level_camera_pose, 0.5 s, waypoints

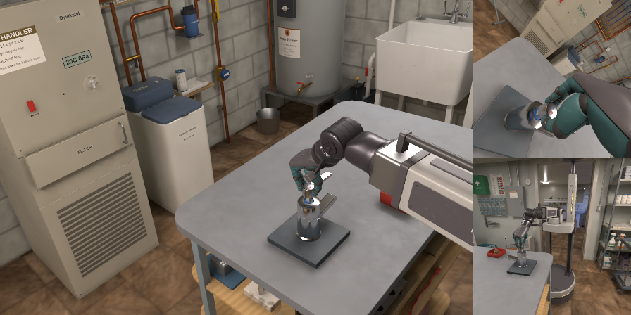R 124 625 844, 14 98 14, -62 -2 78, 24, tips 14 26 122, 24 63 123, 7 66 123, -8 29 64, -17 31 56. Camera 1678, -5 53 85, 100 9 0
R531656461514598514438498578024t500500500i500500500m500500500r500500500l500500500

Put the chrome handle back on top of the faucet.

R531658461514598514438498578009t504526490i497487496m499488495r500500499l500500501
